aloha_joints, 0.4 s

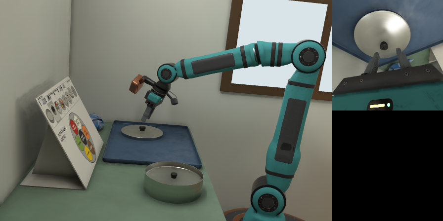R joints 14 -9 119 1 49 0, 609 -135 88, 36 -8 -93, 25 97 1, 48. Camera 515 1438 511, 1 -97 -24, -99 -3 10
[0.245, -0.164, 2.069, 0.013, 0.859, -0.001, 0.43]

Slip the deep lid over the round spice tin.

[0.262, -0.147, 2.088, 0.003, 0.817, -0.003, 0.43]
